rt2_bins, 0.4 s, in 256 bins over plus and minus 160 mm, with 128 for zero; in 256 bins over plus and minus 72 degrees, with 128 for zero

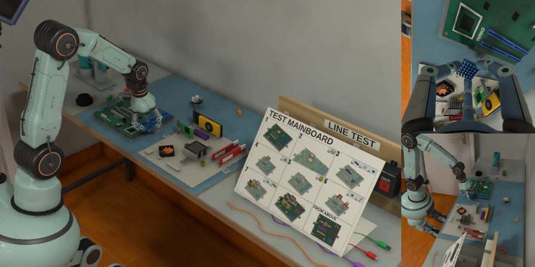R 424 22 56, 20 1 -98, 98 -9 19, 35, tips 0 -24 146, 23 13 147, -24 13 147. Base. Camera -658 -1385 1148, 58 61 -54, 72 -69 0

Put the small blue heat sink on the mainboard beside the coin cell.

0 110 172 124 127 144 134 218 128 128 128 128 128 128 128 128 128 128 128 128
